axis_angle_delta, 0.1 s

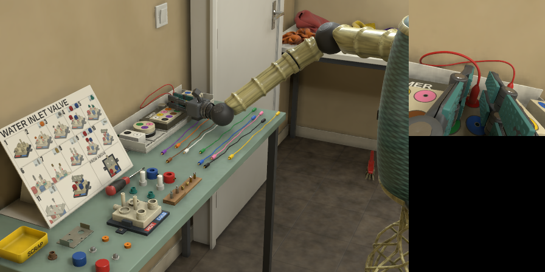R 1026 -348 72, 98 -22 0, -22 -98 0, 21. Base. Camera -23 1583 906, 39 -82 -41, -90 -43 0

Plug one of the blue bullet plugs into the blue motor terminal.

position: -1.4 0.3 0.8; rotation: -0.25 0.97 0.00 1.1
base: 0.0 0.0 0.0
